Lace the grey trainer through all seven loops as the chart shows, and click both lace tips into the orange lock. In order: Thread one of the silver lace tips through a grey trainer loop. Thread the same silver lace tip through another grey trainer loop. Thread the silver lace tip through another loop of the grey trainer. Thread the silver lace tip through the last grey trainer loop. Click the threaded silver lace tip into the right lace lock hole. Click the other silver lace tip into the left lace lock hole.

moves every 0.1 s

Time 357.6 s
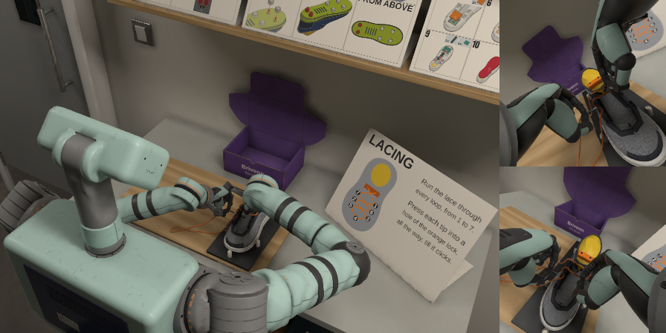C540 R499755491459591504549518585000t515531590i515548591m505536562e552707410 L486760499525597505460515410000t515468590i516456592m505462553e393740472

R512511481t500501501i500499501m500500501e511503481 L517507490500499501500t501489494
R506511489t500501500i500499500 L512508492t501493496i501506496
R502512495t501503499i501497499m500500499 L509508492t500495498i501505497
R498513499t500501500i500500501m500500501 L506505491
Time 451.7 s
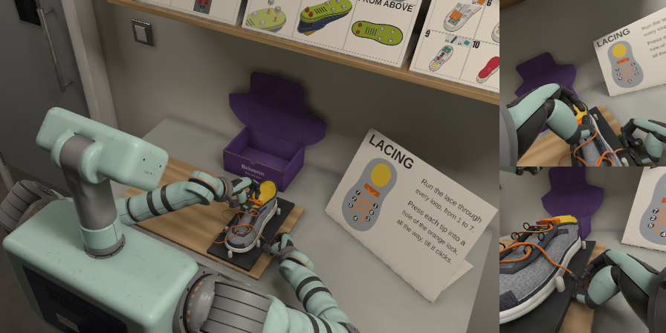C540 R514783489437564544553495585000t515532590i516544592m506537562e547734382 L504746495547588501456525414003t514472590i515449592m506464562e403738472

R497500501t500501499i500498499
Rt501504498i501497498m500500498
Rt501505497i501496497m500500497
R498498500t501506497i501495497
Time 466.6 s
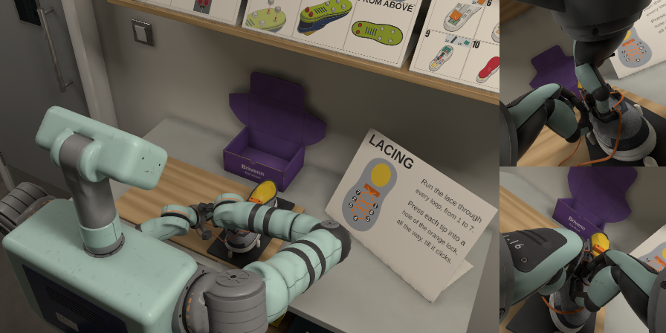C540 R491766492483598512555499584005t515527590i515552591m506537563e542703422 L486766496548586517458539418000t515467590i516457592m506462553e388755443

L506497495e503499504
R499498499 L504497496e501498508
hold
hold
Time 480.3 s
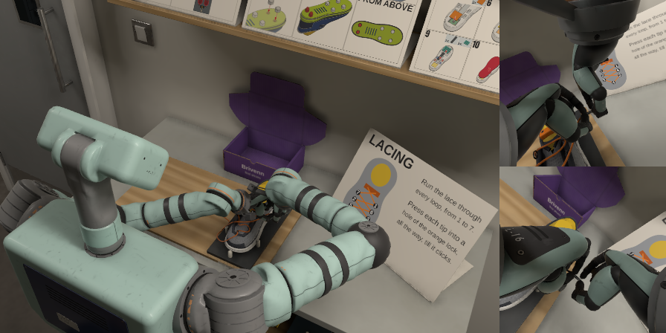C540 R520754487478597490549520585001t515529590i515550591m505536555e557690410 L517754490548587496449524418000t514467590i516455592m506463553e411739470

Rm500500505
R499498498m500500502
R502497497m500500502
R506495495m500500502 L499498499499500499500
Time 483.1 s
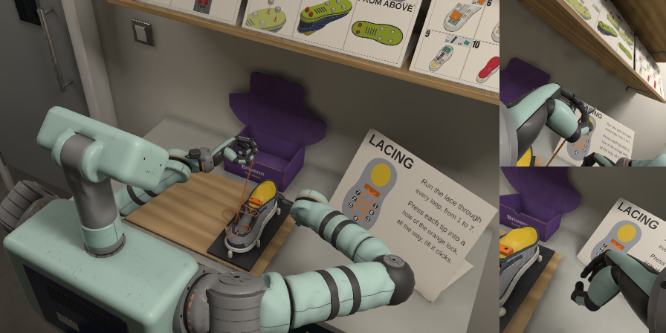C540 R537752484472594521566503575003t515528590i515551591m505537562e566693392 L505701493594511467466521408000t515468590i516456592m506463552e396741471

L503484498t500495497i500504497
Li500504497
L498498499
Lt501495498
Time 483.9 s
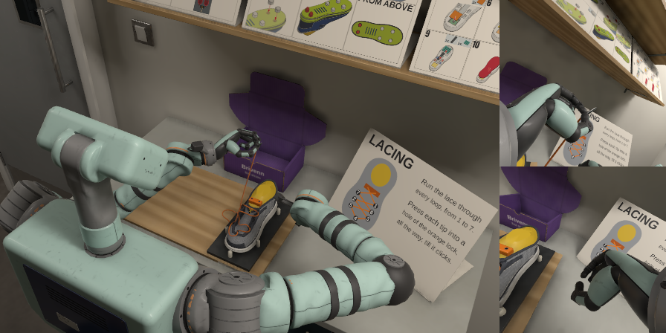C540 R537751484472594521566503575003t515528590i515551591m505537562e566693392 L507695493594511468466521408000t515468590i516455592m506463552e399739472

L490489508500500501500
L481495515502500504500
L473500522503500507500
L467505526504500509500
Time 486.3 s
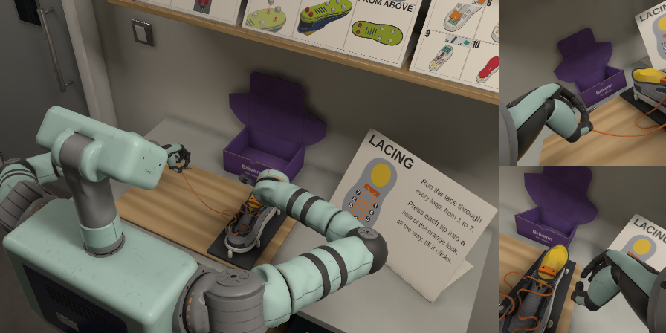C540 R513745496472594520566503575003t515528590i515551591m505537562e556694411 L453747529541591500455520413000t515468590i516455591m506463552e355713482

R458495519498496502500 L510521479502499501500
R463499517496494505500 L515516474501500499500
R472500513496493505500 L516509475501501498500
R480501509497493505500 L515505478
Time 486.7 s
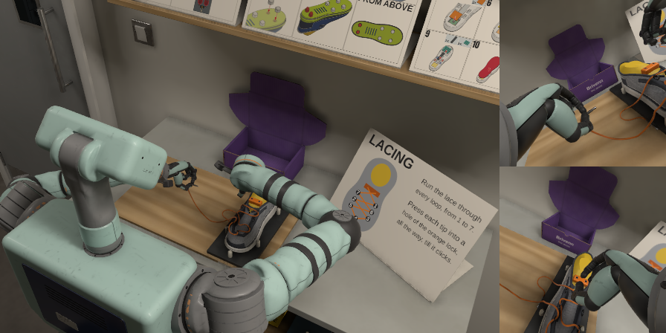C540 R497744503467593514561510579003t515528590i515551591m505537562e546694422 L457754521541591502455522413000t515468590i516455591m506463552e358723478

R482501508497493505500 L514503480500500498500
R482501508496492505500 L514503481500500498500
R481502509496492506500 L513502481500501498500
R482502509496493506500e486500511 L512501483500501498500
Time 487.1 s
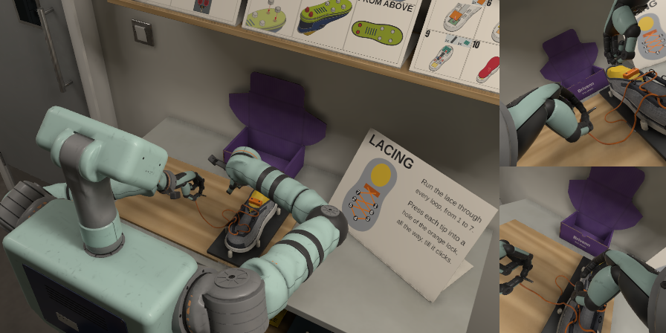C540 R488746507459591503550519584003t515528590i515551591m505537562e540696427 L464756513544590502455524414000t515468590i516455591m506463552e362730475

R490500504498496504500 L507500490
hold
hold
hold
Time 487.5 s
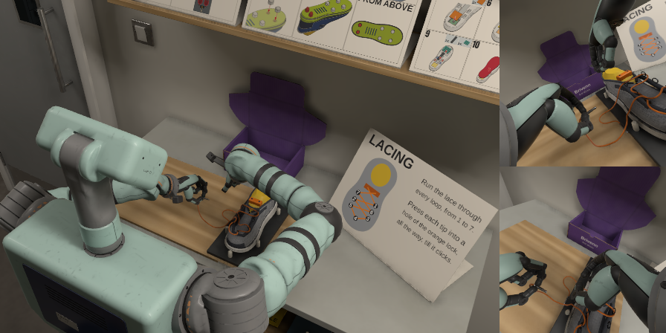C540 R485746509455589499545524586003t515528590i515551591m505537562e538695428 L466757510545589502455524414000t515468590i516455591m506463552e363731474

hold
hold
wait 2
L501499498
R501499498
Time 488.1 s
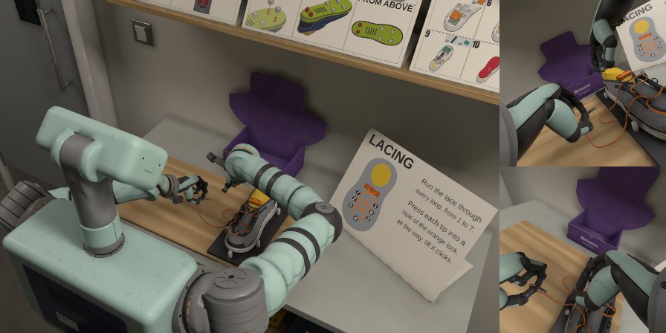C540 R485746509455589499545524586003t515528590i515551591m505537562e538695428 L466757509545589502455524414000t515468590i516455591m506463552e364732474

L501498498
hold
hold
R509501491501500498500i500499500 L505498495501498501500
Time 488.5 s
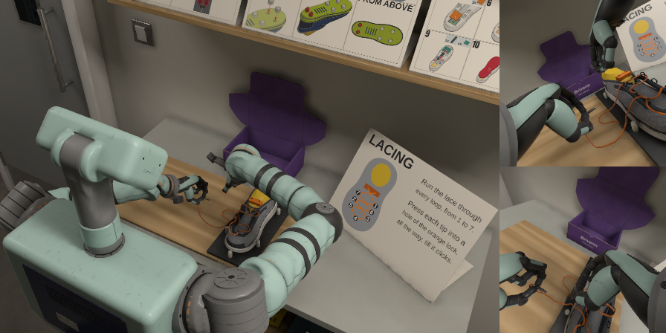C540 R485746509455589499545524586003t515528590i515551591m505537562e538695428 L467757509545589502455524414000t515468590i516455591m506463552e364732474

R519504483502500497500 L511497491503496502500
R527506477503501497500t500503499i500497499m500500499 L516497488504494503500
R531507474504501496500t500502500i500498500m500500501 L519496486505493503500
R530509473504501496500t500501500i500499500m500500501 L520496485505492503500
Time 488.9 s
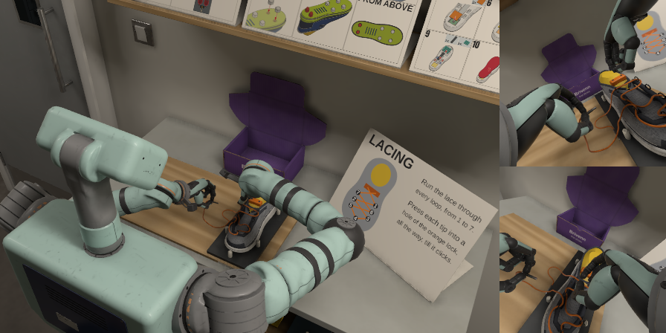C540 R496749501460591504547517587000t515530590i515549591m505537562e548697419 L473756505541591510462527412000t515467590i516455591m506463552e373738471

R528510474504501496500t500502499i500498499m500500499 L520497485505492504500t500494497i501506498
R523510479503500497500t500500501i500499500m499500500 L520497486505493503500t500495497i501504498e533511491
R517511485501500498500t500501500i500498500m500500499 L519498487504494503500
R509513491t500500501i500499501m500500501 L518499489503495502500
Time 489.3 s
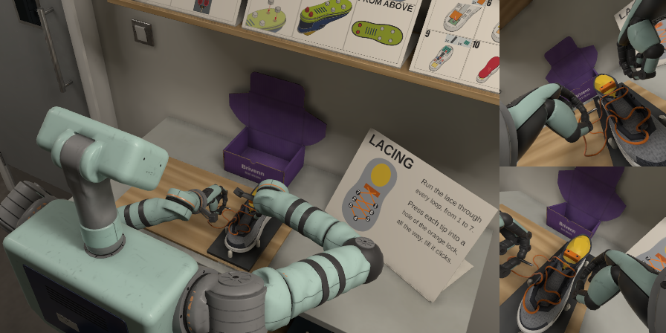C540 R507755492464593509548511587000t515530590i515548591m505536562e556700409 L482756500535592520470531410000t515467590i516455592m506463552e387744467

R502514496t500501500i500499500 L517501490502497501500
R498514500t500504499i500497499m500500499 L515503492
R496514502t500501500i500499500m500501500 L514505494
R495510502t500502499i500497499m500500499 L514507495
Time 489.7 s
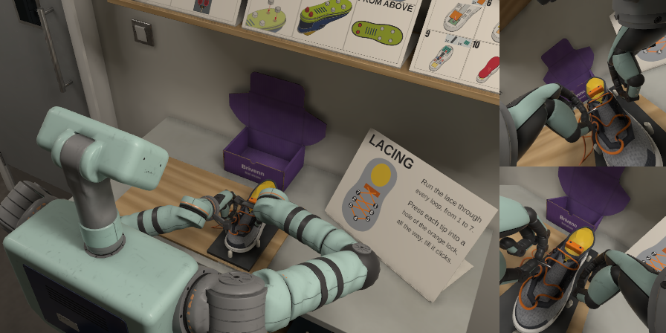C540 R507762492464593508548511587000t515533590i516546591m505537561e555704408 L490758497533592523472532410000t515467590i516455592m506463552e396746464

R495506501t500496501i500504501m500500501 L513508496
R498503500t500494501i499507501 L509506497e508497502
Rt500494501 L506504498
Ri499504500
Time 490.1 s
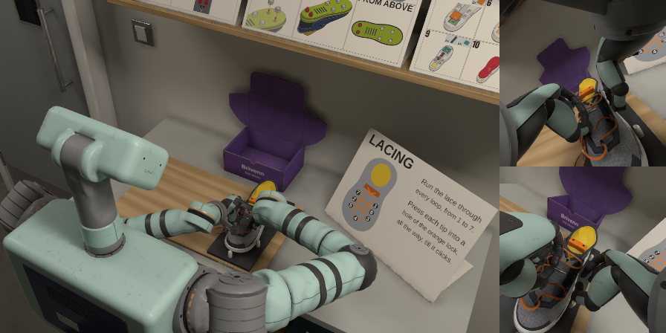C540 R506764492464593508548511587004t515527591i515552592m505536562e554706408 L494761496533592523472533410000t515467590i516455592m506463552e400745464

L500499499
hold
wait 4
R498498500 L498498500
hold
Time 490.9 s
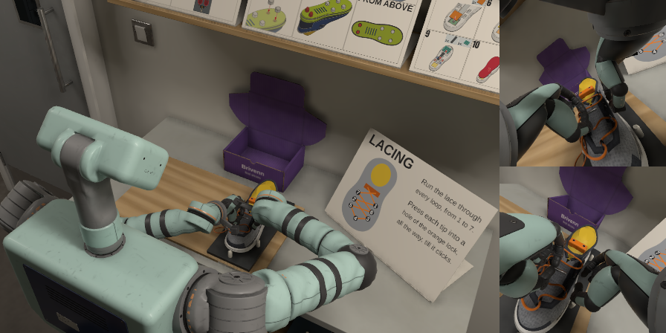C540 R506764492464593508548511587006t515527591i515553592m505536562e553706409 L494761496533592523472533410000t515467590i516455592m506463552e400745464

L499499499
hold
hold
L501499499500501500500
L502500499500502500500
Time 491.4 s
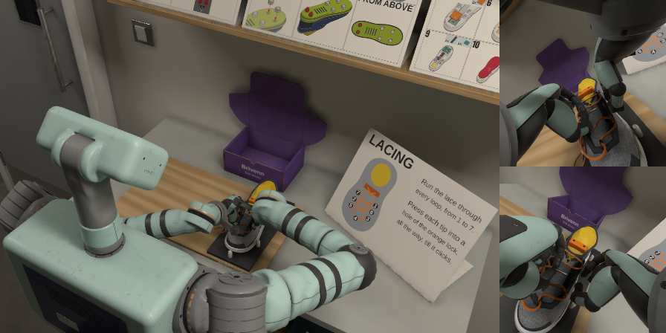C540 R506764492464593508548511587006t515527591i515553592m505536562e553706409 L494761496533592522471532410000t515467590i516455592m506463552e400745464

L503501500500503500500
L504502500500504500500
L503501499500503500500
L502500499500502500500
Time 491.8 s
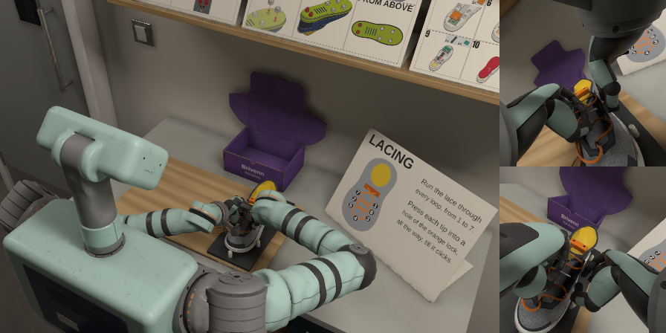C540 R506764492464593508548511587006t515527591i515553592m505536562e553706409 L496762496534592521467532411000t515467590i516455592m506463552e400744466

hold
hold
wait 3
L499499499500499499500
L500499500500498498500
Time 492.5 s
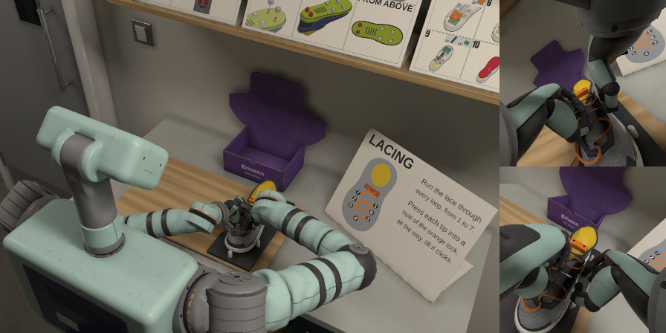C540 R506764492464593508548511587006t515527591i515553592m505537562e553706409 L497763496535591521468533411000t515467590i516455592m506463552e400744466

R498499500 L500499500500497498500
R497499500501501500500 L500499500500497498500
L500499499i501506497
R498498500 L501499499
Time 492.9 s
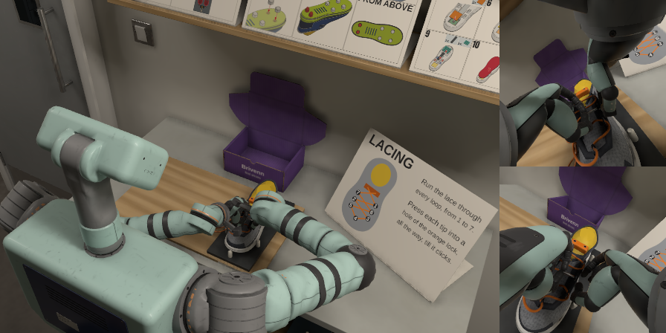C540 R505764492464593509549510587006t515527591i515553592m505536562e553706409 L497763496536591522471533410000t515467590i516455592m506463552e400745464

L502499498
L503498498
R499499500 L503498498
L503499498
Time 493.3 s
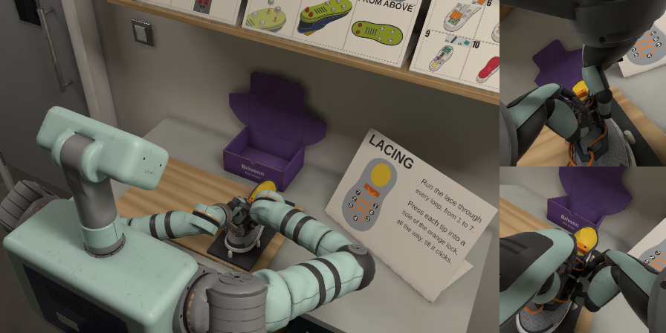C540 R505764493464593509549510586005t515527591i515553592m505536562e553706409 L499763495536591522471533410000t515468590i517456592m506463552e402745464

L502499498500502499500
L502499499500504500500
L502499499499505500500
L502498499499506500500
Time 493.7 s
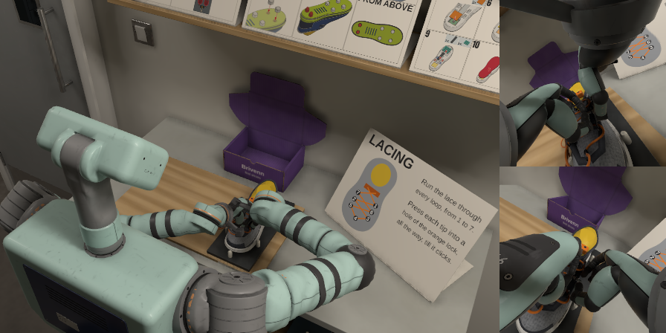C540 R505764493464593509549510586005t515527591i515553592m505536562e553706409 L500763495538591519467533412000t515468590i517456592m506463552e402744465

L502498499500505500500e498494510
L502499498500503500500
L502499498499502500500
L502498498
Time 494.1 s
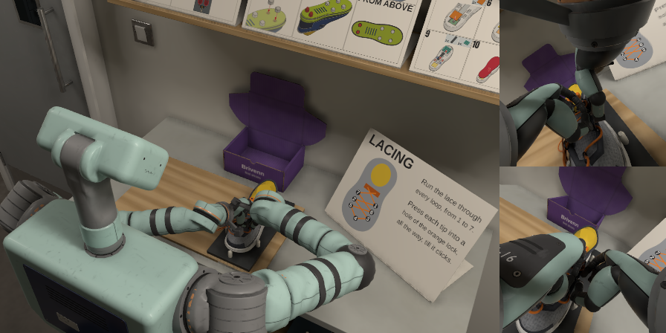C540 R505764493464593509549510586005t515527591i515553592m505536562e553706409 L501763495538591517462532413000t515468590i517456592m506463552e401742468

hold
Lt501493497i501507496
Rt500504500i500497500 Lt501492496i501508495
Rt500507500i501495500 Lt501491495i500509494
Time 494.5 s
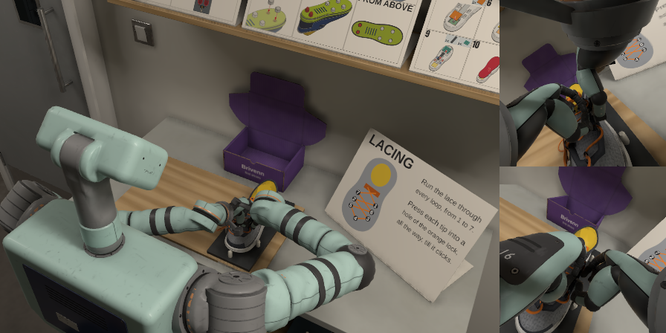C540 R505764493464593509549510586005t515527591i515552591m505536562e553706409 L501763495538591517462532413000t515468590i518456592m506463552e401742468

Rt500506500 Lt502489494i500510493
Ri501495500 Lt502488493i501511492
Rt500497499i500495500
Ri500495500 Li502511493
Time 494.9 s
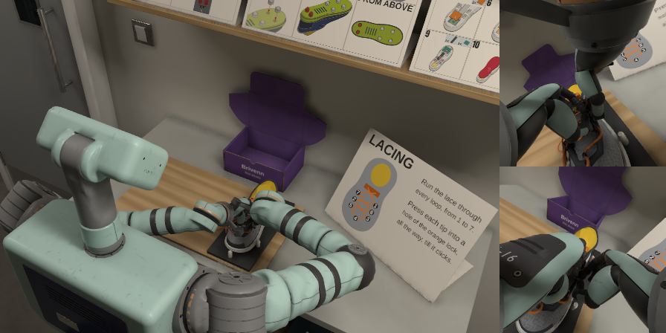C540 R505764493464593509549510586000t515531590i515546592m505536562e553706409 L501763495538591516462532413000t514468591i516456592m506463552e402742468

Rt500499500i500497500
Rt500503499i500498498
Rt501506498i501497497m500500498
Rt501507497i501495496m500500497
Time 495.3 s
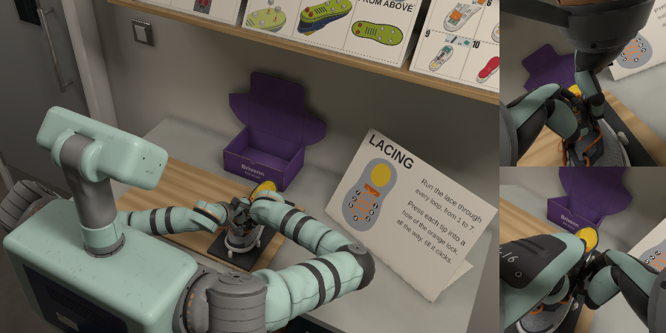C540 R505764493464593509549510586000t515532590i516545591m505536562e553706409 L501763495538591516462532413000t514468591i516456592m506463552e402742468

Rt501504499i501497499
Rt500502499i500498500m500500497
hold
Rt500503499i500497499m500500497
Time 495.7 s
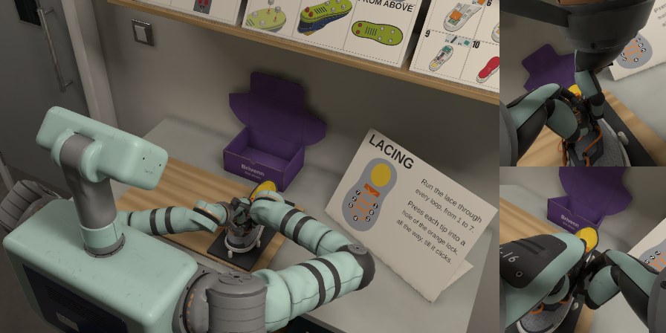C540 R505764493464593509549510586000t514532590i516544591m505537558e553706409 L501763495538591516462532413000t514468591i516456592m506463552e402742468

Rt500502499i500498499 Lt502491495i501507495m500500502
Rt501503499m500500498 Lt501498498i500499498m500501505
Rt501504499i501497499m500501498 Lt501503500i499494500m500503507
Rt501503499 Lt501505500i499493500m499500508
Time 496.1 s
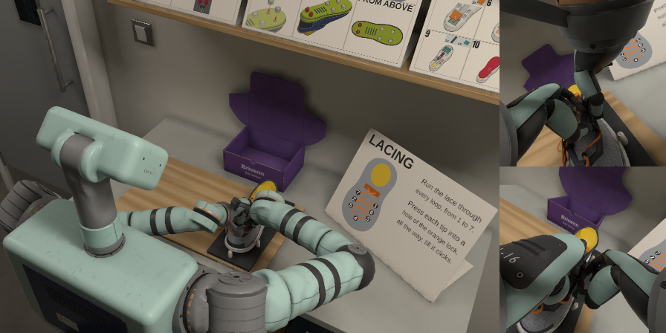C540 R505764493464593509549510586000t515532590i516544591m506537556e553706409 L502763495538591516462532413000t514468590i516454591m506464557e402742468

Ri500498499 Li499494501
Ri500497499 Lt502505500
Rt500504498i500497498 Lt502504501i500499500
Rt500503499i500498499 Li500501500
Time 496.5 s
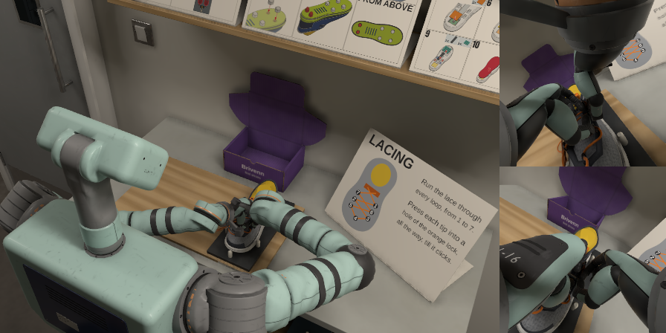C540 R505764493464593509549510586000t515532590i516544591m505538555e553706409 L502763494538591516462532413004t515473590i515448592m505463562e402742468

R502498497m500500501 Lt501501501
R506498496
R508498496499498498500 L499494500
R509498496499496496500 L498489500
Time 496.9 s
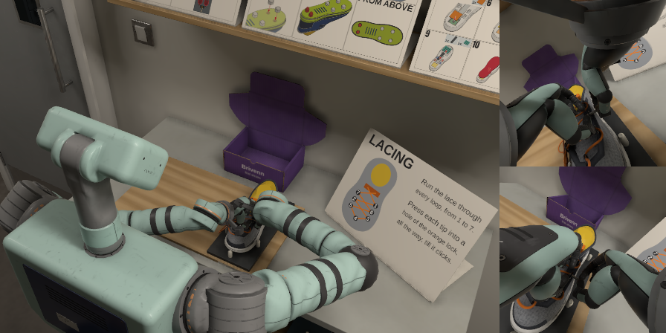C540 R508764491466594508547510587000t515533590i516544592m506538555e554705408 L502762495538591516462532413005t515473591i515449592m505463562e402742468

R510497496498496495500 L497487500t500499500
R509497496497496494500 L497487500t499499500
R505497497498497496500 L498491500
R501498499
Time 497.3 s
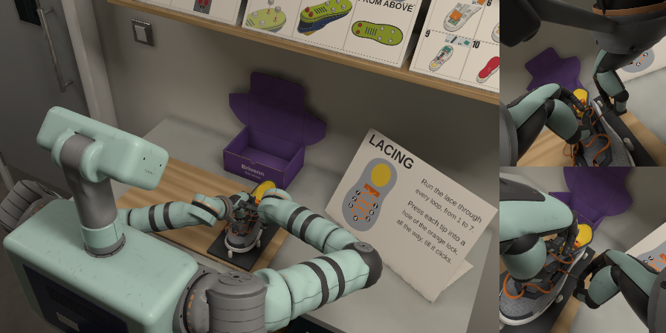C540 R511763490471596504544510589000t515533590i516544592m506538555e555703408 L501758495538591516462532413004t515473591i515449592m505463562e402742469

hold
hold
hold
R505497498499501497500 L501496499
R510496496498503494500e502491502 L502494499
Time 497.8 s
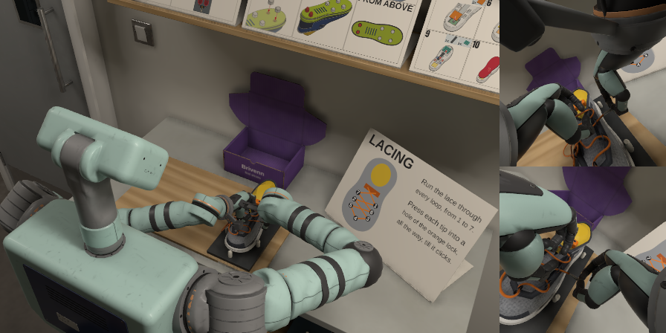C540 R513763490474597503545509589000t515533590i516544592m506538555e556702408 L501757495538591516462532413004t514472591i515449592m505463562e402742469

R512494495498503494500 L503493499
R511492496497502494500 L504492499
R509488498496502496500 L505491499
R509485500495502499500 L505491499
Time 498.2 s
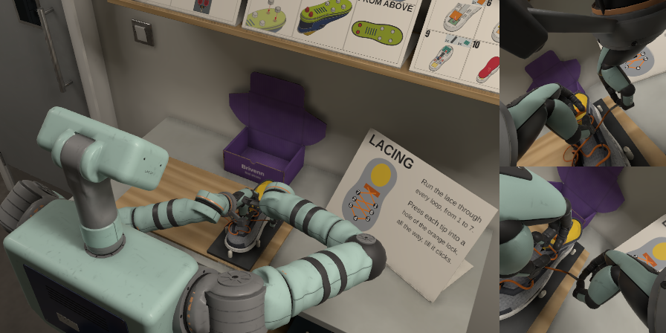C540 R518759489481598499549510587000t514533590i516544592m506538555e557697408 L504754495538591516462532413004t514472591i515449592m505463562e405741469

R508481503494501501500 L507492499499500498500e507495504
R507481504494501502500 L508492499497501497500
R505484503495501502500 L510492500495501495500
R503488502496501501500 L511493500494501493500
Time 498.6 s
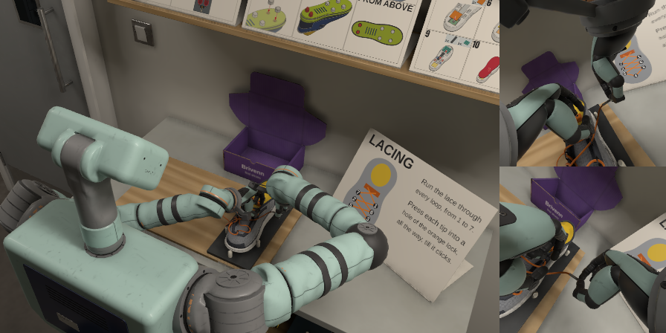C540 R521753490478597492550518585000t514533591i516544592m506538555e557691410 L508751495542590512462530412004t514472591i515449592m505463562e408739470

R501493500 L511493499493502492500
L510494499493502492500
L508494500494501494500
L506495499496501495500
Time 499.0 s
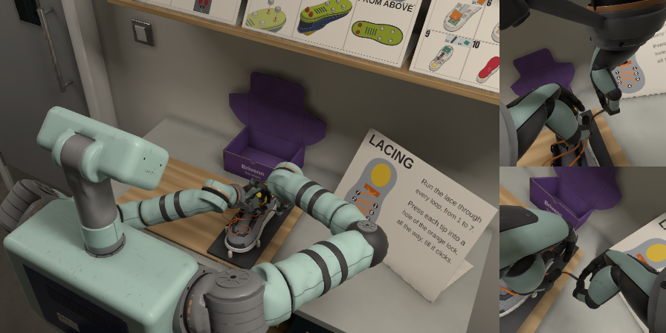C540 R522752490478597490550520584000t514533591i516544592m506538555e557690411 L513749495552585502463525410004t514472591i515449592m505463562e409739470

L503497499498501497500
R499499500500500501500 L500498499499500499500
hold
R499498499
hold
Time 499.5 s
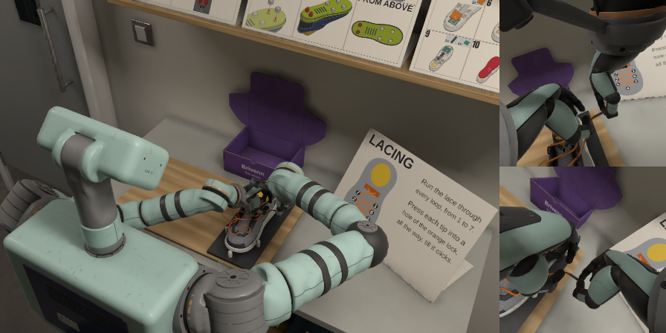C540 R522752490477597490550520584000t514533591i516544592m506538555e557690411 L514749494554584500463524410004t514472591i515449592m505463562e410738470

hold
hold
L502501499500501499500
L505503497500502499500
L506504496500502499500
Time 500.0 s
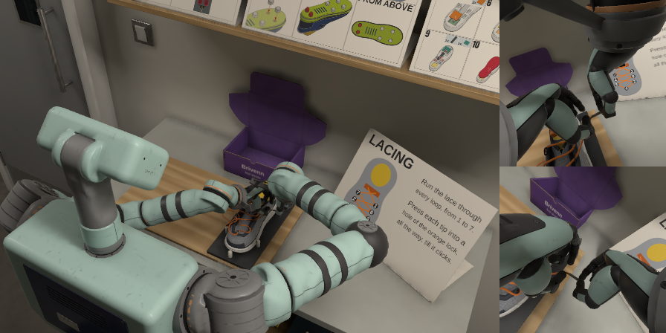C540 R522752490477597490550520584000t514533591i516544592m506538555e557690411 L515750494555584499463524410004t514472591i515449592m505463562e410738470

L507505496500502499500
L506504496500502499500
L504502497
L501500498500501499500
